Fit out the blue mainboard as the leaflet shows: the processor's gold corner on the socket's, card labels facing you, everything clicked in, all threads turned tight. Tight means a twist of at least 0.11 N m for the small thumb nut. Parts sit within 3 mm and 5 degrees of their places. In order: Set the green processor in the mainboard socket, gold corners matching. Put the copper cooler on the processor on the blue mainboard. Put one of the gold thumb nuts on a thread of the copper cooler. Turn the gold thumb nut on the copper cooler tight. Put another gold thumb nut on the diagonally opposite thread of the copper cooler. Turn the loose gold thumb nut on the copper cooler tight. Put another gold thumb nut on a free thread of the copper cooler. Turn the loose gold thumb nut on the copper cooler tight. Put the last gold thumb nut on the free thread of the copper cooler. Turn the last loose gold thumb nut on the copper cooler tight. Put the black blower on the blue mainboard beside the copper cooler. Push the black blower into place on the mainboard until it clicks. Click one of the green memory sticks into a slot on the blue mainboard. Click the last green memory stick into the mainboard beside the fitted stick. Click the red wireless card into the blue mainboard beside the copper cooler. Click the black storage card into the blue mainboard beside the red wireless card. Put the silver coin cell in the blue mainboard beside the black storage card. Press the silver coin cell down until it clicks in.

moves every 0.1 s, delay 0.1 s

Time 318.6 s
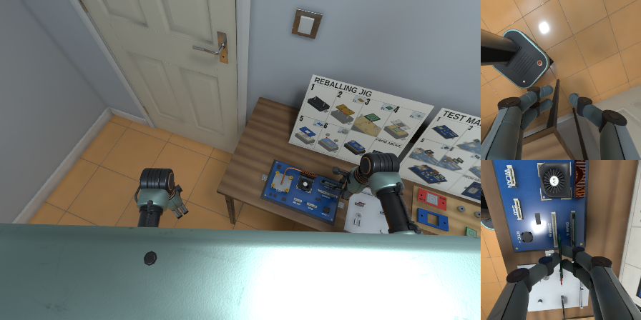C564 R593694315502600505536494593000t500492645i512507646m488507646e589622234 L445696300497600497437501578024t500521645i512480647m488480646e445625223

R487511501501499500500
R492506500
R496503499501500500500
hold
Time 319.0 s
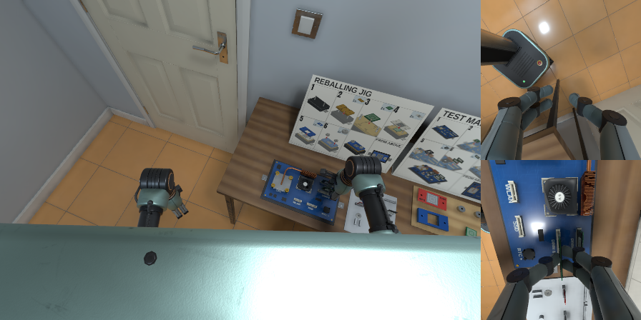C564 R586699316502600506536493593000t500492645i512507646m488507646e581624235 L445696300497600497437501578024t500521645i512480647m488480646e445625223

hold
hold
hold
R501502499500500499500
R502505499
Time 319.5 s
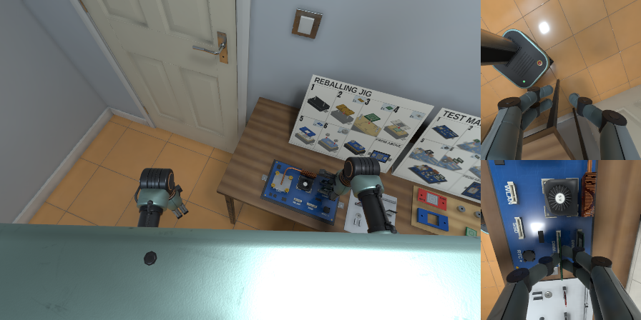C564 R586700316502600507536493593000t500492645i512507646m488507646e581624235 L445696300497600497437501578024t500521645i512480647m488480646e445625223

R501506499
R500505499
R500504499
R500503498
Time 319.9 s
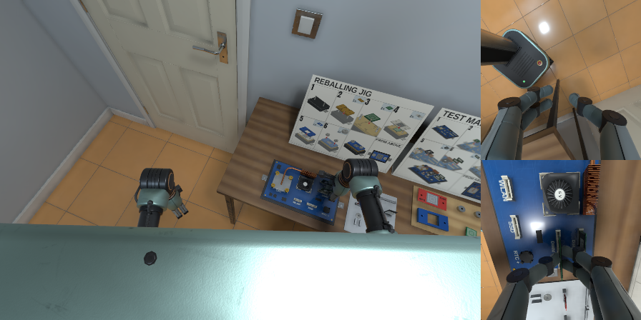C564 R586703316503600507536493593000t500492645i512507646m488507646e580625235 L445696300497600497437501578024t500521645i512480647m488480646e445625223

R499502498
R497502499
R498503499
R499504498
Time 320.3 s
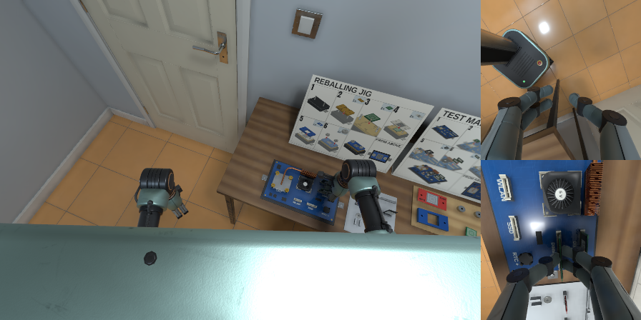C564 R586704316503600507536493593000t500492645i512507646m488507646e580625236 L445696300497600497437501578024t500521645i512480647m488480646e445625223

R501504496
R500505496
R501505498
R501505499
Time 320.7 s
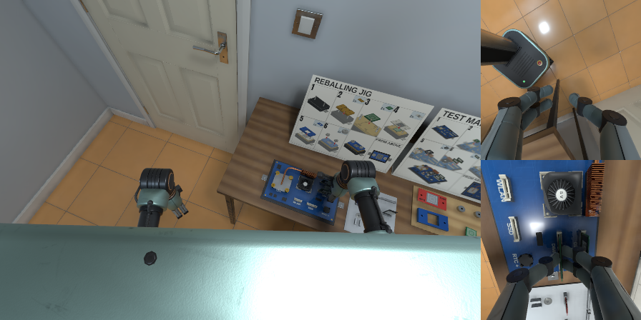C564 R586705316503600507536492593000t500492645i512507646m488507646e580625236 L445697300497600497437501578024t500521645i512480647m488480646e445625223

R501506498
R500508497
R500510496
R500511495
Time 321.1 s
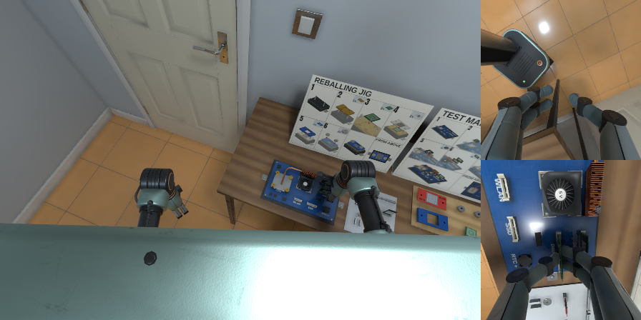C564 R586705317503600508536492593000t500492644i512507646m488507646e580625237 L445697300498600497437501578024t500521645i512480647m488480646e445625224

R500512495
R500510496
hold
R500508496
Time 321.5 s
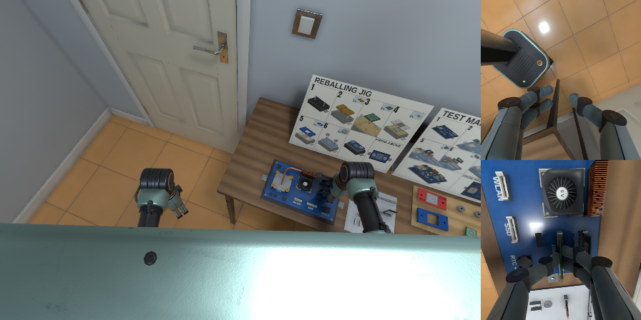C564 R586706317503600508536491593000t500492644i512507646m488507646e579625236 L445697300498600497437501578024t500521645i512480647m488480646e445625224

R501505497
R501500499
R501498499
R501496500
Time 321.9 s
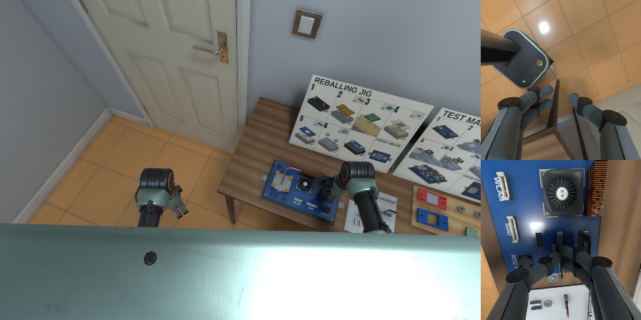C564 R586706316503600507536492593000t500492644i512507646m488507646e579625236 L445696300497600497437501578024t500521645i512480647m488480646e445625223

R501496500
R501496500
R501496499
hold
hold
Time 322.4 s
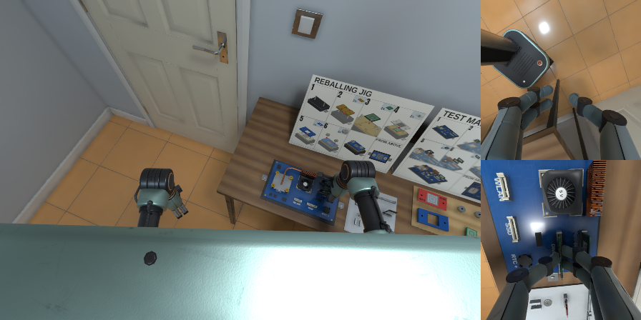C564 R586705316503600507536493593000t500492645i512507646m488507646e579625236 L445696300497600497437501578024t500521645i512480647m488480646e445625223

R500498499
R500499499t500512495i500491496m500491496
Rt500504499i500497499m500497499
Rt500499500i500501500m500501500
Rt500498500i500502500m500502500
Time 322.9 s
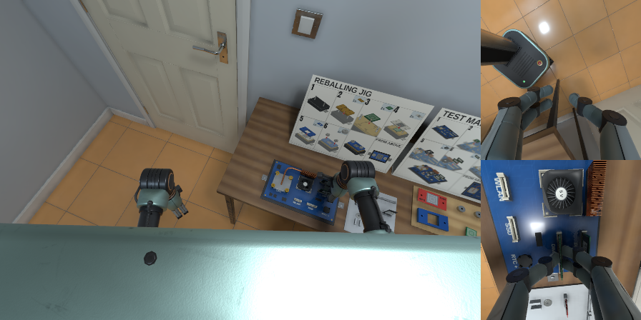C564 R586705316503600507536493593000t500491645i512508647m488508647e579625236 L445696300497600497437501578024t500521645i512480647m488480646e445625223

Rt500497500i500503500m500503500
Rt500496500i500504500m500504500
R500499499t500494500i500506500m500506500
Ri500505500
hold
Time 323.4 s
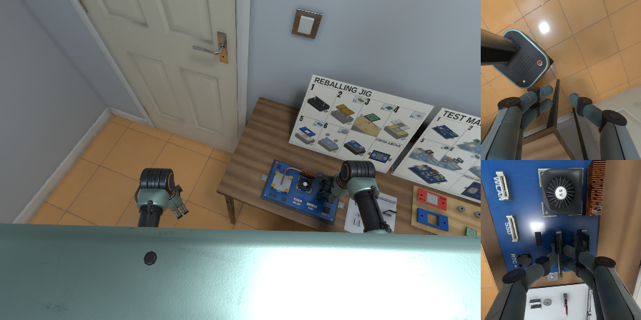C564 R586705316503600507536493593009t500486645i512512647m488512646e579625236 L445696300497600497437501578024t500521645i512480647m488480646e445625223

Rm500502500
hold
R499498499
R499496499
R500488499
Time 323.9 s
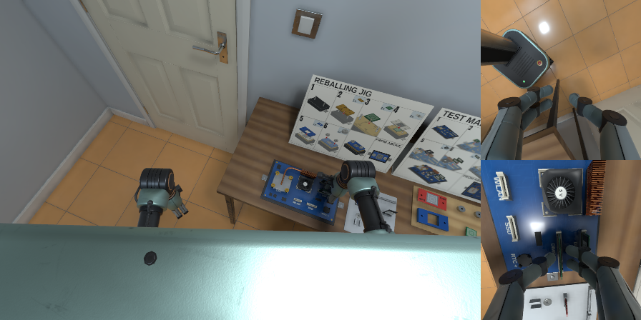C564 R586705316503600507536493593015t500483645i512516647m488516646e579625236 L445696300497600497437501578024t500521645i512480647m488480646e445625223

R500480499
R500477499
R499479499
R500487499
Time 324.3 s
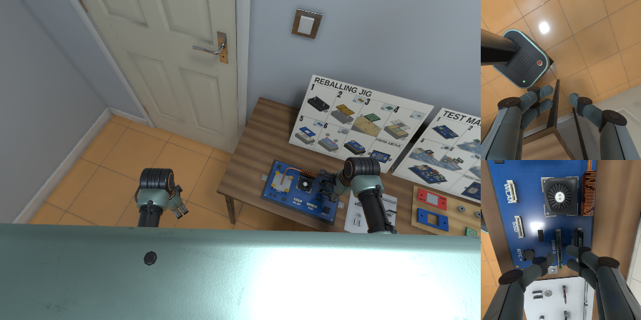C564 R586698316503600507536493593016t500483645i512516647m488516646e581624234 L445696300497600497437501578024t500521645i512480647m488480646e445625223

hold
hold
hold
hold
R505499498499500500500
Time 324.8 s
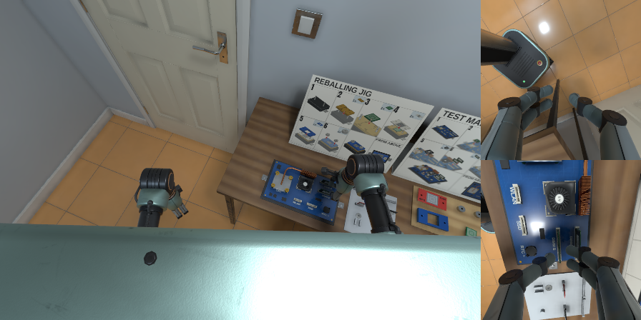C564 R586695316503600507536493593016t500483645i512516647m488516646e582624234 L445696300497600497437501578024t500521645i512480647m488480646e445625223

R513499495
R527499491499501501500
R539499486498501501500
R546501484497500501500
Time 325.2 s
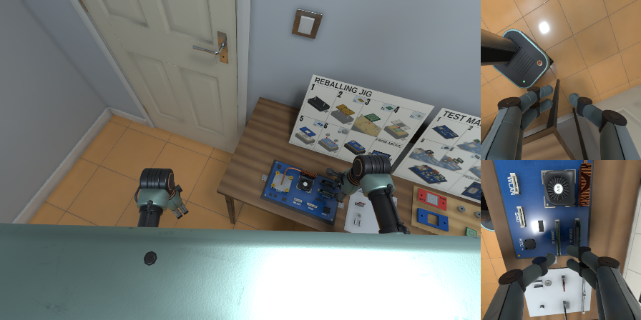C564 R592695314502600505537494593016t500483645i512516647m488516646e588622233 L445697300498600497437501578024t500521645i512480647m488480646e445625223

R547504483497500502500
R540507486498500502500
R530509489498500501500
R518509493
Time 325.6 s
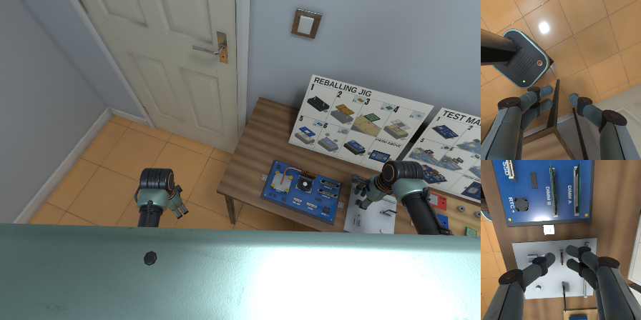C564 R611697308500600501537499593016t500483645i512516647m488516646e602615232 L444696300497600497437501578024t500521645i512480647m488480646e444625223

R509506497
R503502498
hold
hold
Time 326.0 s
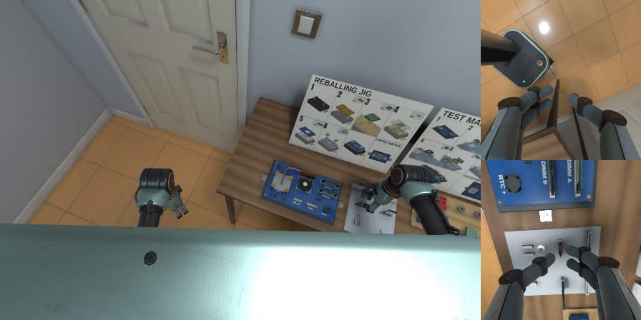C564 R616701306500600500537500593016t500483645i512516647m488516646e605614233 L445696300497600497437501578024t500521645i512480647m488480646e445625223

hold
hold
R499504499
R499509499
R499513499
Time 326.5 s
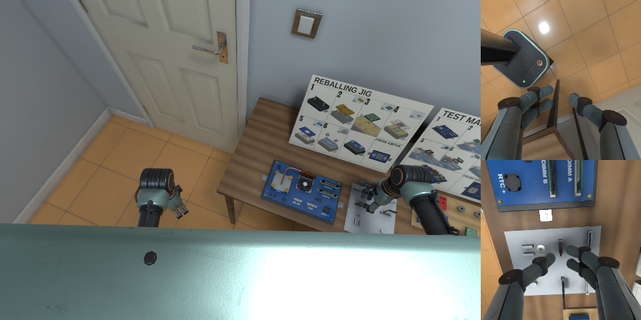C564 R616701306500600500537500593016t500483645i512516647m488516646e604614233 L445696300497600497437501578024t500521645i512480647m488480646e445625223

R499515499499499499500
R499512499
R499505499500500500500
R499502499
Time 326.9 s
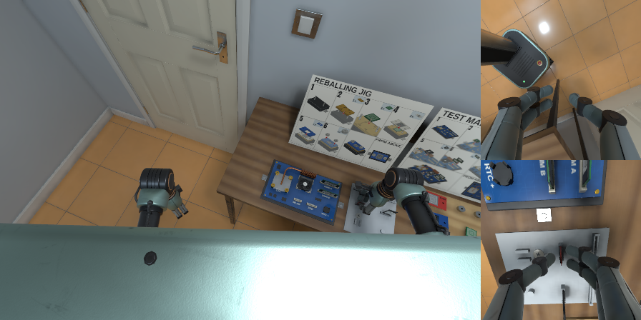C564 R616707306500600499536501593016t500483645i512516647m488516646e601616236 L445696300497600497437501578024t500521645i512480647m488480646e445625223

hold
R500499499
Rt500504500i500495500m500496500
Rt500505500i500494500m500495500
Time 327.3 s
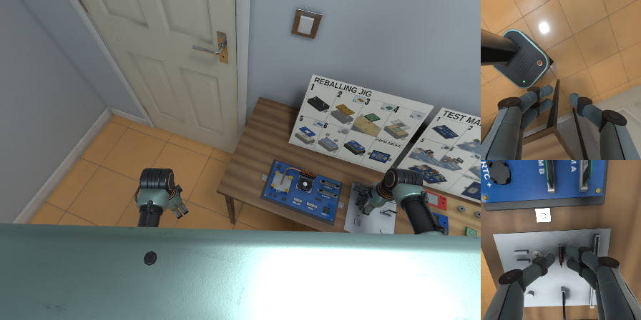C564 R616708306500600499536501593015t500483645i512515647m488516646e600616236 L445696300497600497437501578024t500521645i512480647m488480646e445625223

Ri500494500
Rt500505500i500494499m500495500
Rt500505500i500494499m500495500
Rt500505500i500495500m500495500
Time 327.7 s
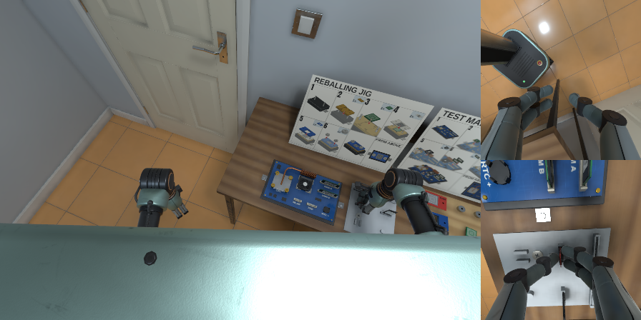C564 R616708306500600499536501593003t500489645i512508647m488510647e600616236 L445696300497600497437501578024t500521645i512480647m488480646e445625223

Rt500499500i500500499m500495500
Rt500504498i500497498m500498499
Rt500510495i500492496m500494497
R499499499t500515493i500489496m500492496
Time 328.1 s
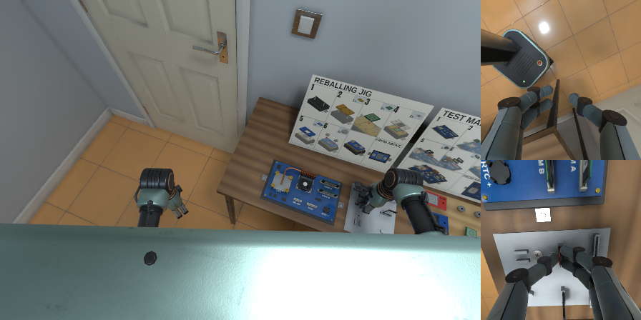C564 R617708306500600499536501593000t500490645i512507646m488507647e601616236 L445696300497600497437501578024t500521645i512480647m488480646e445625223

Rt500511495i500491497m500493497
R499497499
R499495499m500493496
R499492499i500491496
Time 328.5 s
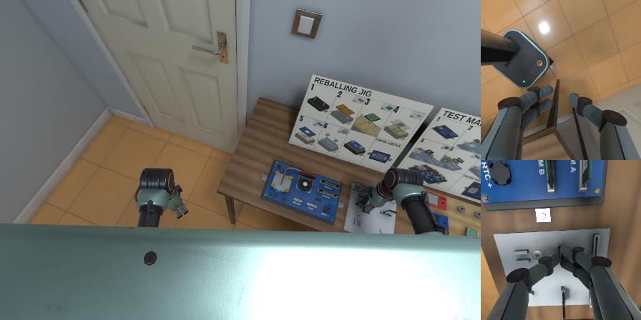C564 R616708306500600499536501593000t500492645i512507647m488507646e601616236 L445696300497600497437501578024t500521645i512480647m488480646e445625223

R499489498
R498485495
R497482492
R497483492
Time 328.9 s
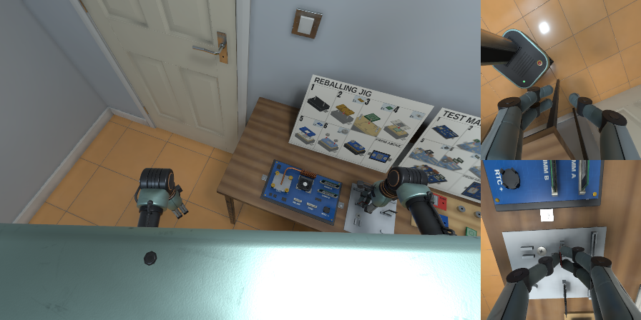C564 R616703305500600499536501593000t500492645i512507646m488507646e603615233 L445696300497600497437501578024t500521645i512480647m488480646e445625223

R497485493
R498491496
hold
R499499499
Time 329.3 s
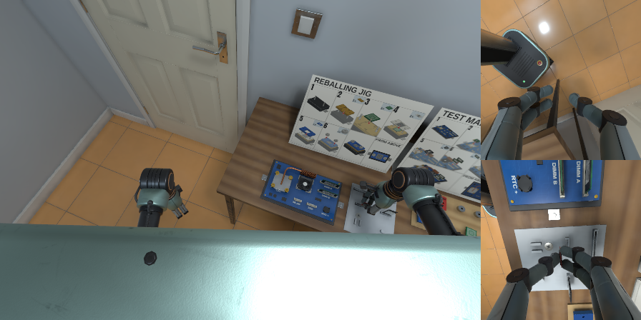C564 R615698303500600499536501593000t500492645i512507646m488507646e606612229 L445696300497600497437501578024t500521645i512480647m488480646e445625223

hold
hold
hold
R495495500
R489490501501500500500
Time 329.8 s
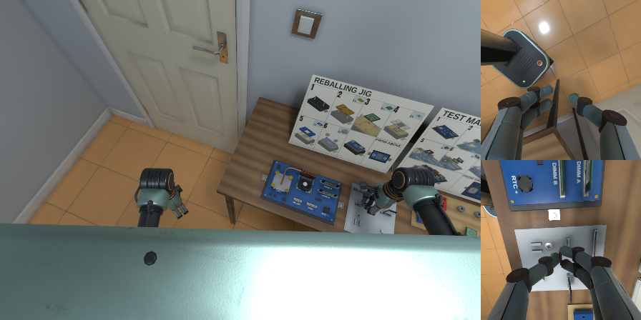C564 R615698303500600499536501593000t500492645i512507646m488507646e606612229 L445696300497600497437501578024t500521645i512480647m488480646e445625223

R478487501
R467485502501500499500
R455488504502500499500
R448492505
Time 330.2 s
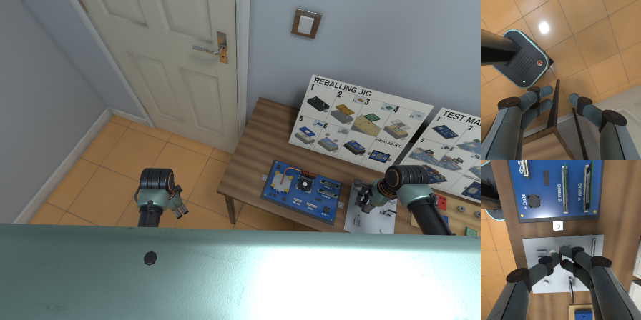C564 R606693304500600500536499593000t500492645i512507646m488507646e603613227 L444696300497600497437501578024t500521645i512480647m488480646e444625223

R445495506502501499500
R444497506
R443500506502500500500
R446502506502500500500
